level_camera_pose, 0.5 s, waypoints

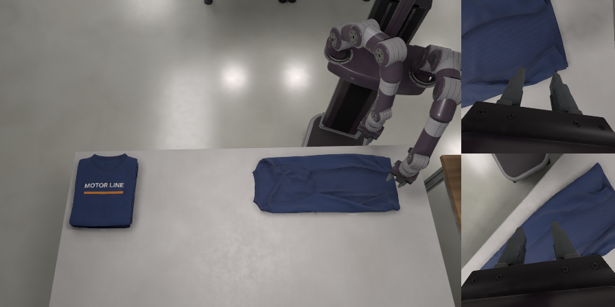R 592 1565 818, -3 100 1, 83 3 -55, 44. L 697 1561 610, -2 100 0, 83 2 -56, 44. Base. Camera 1732, -1 90 43, 100 1 0
R648891455497600501583503445044 L674890403498600500583502444044 B500500500

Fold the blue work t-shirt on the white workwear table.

R686905444491600500600509501044 L688904389491600500600509501044
